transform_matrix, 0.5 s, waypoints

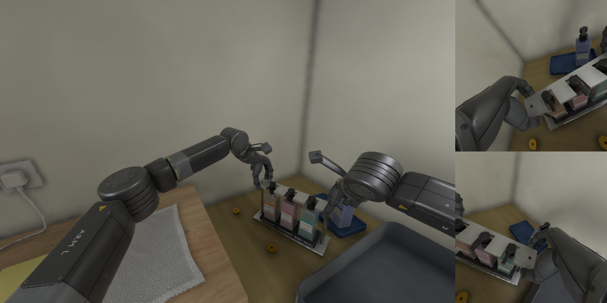R 648 -35 924, 9 28 -96, 95 -30 1, 45, tips 14 13 124, 23 73 126, 6 73 125, -10 43 56, -22 42 51. L 710 175 924, -5 -13 -99, -95 30 1, 45, tips 15 -14 124, 24 -74 125, 6 -74 125, -10 -42 56, -22 -41 51. Base. Head 25 14. Camera 172 41 1293, 82 41 -40, 42 -90 -7
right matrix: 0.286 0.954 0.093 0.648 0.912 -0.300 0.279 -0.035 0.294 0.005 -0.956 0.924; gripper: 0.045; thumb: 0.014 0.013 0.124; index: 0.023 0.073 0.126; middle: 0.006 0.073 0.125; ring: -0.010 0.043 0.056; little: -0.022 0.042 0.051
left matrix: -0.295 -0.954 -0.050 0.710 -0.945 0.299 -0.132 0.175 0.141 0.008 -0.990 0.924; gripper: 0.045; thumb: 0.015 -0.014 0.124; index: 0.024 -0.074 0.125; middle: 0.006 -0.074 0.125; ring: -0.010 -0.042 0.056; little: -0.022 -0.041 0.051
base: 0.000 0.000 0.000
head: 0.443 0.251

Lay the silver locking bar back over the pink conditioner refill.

right matrix: 0.287 0.954 0.092 0.648 0.912 -0.301 0.278 -0.035 0.293 0.004 -0.956 0.910; gripper: 0.030; thumb: 0.015 0.031 0.121; index: 0.023 0.065 0.124; middle: 0.006 0.064 0.123; ring: -0.010 0.043 0.055; little: -0.021 0.042 0.051
left matrix: -0.297 -0.954 -0.050 0.710 -0.944 0.301 -0.132 0.175 0.141 0.008 -0.990 0.911; gripper: 0.030; thumb: 0.015 -0.031 0.122; index: 0.023 -0.066 0.124; middle: 0.006 -0.066 0.123; ring: -0.010 -0.042 0.057; little: -0.021 -0.041 0.051
head: 0.440 0.251
